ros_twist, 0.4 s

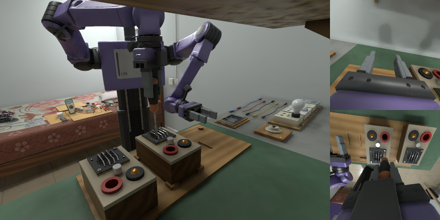R 560 -22 1077, -1 1 -100, 60 -80 -1, 30. L 523 203 948, 94 35 -6, 35 -94 0, 54. Camera 1036 -143 1184, -90 30 -32, 32 95 -4

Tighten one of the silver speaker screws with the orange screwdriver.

right_twist: {linear: {x: -0.005, y: -0.002, z: 0.000}, angular: {x: -0.02, y: 0.01, z: -2.00}}
right_gripper: {position: 0.000}
left_twist: {linear: {x: 0.000, y: 0.000, z: 0.000}, angular: {x: 0.00, y: 0.00, z: 0.00}}
left_gripper: {position: 0.054}
